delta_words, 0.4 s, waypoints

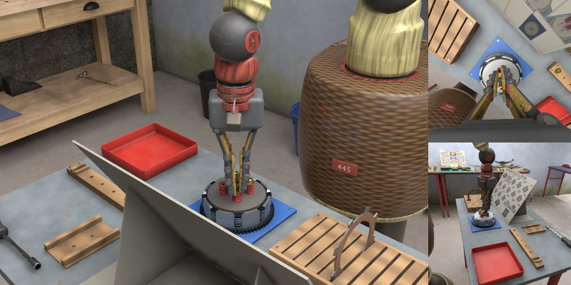R 26 524 788, 0 100 1, -100 0 4, 6. Camera 620, -2 49 87, 100 3 0

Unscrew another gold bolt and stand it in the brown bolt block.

R right 0 ccw 34 close 6
